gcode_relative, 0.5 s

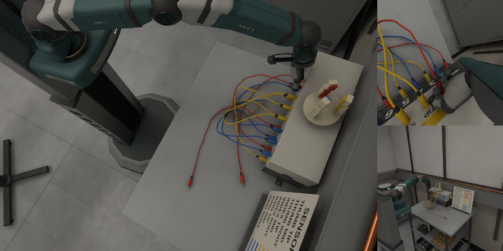R 756 139 131, 28 -55 -79, 0 82 -57, 8, tips 22 31 106, 18 63 107, 7 45 63. Base. Camera 642 -305 945, -22 25 -94, 94 33 -13

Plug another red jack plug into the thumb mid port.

G91 G1 X-36.2 Y12.3 Z32.2 A0.2 B-0.3 C1.0 S9.7
M100 (thumb) -3.4 -1.1 0.5
M100 (index) 0.6 0.7 1.3
M100 (middle) 0.0 -0.5 9.6
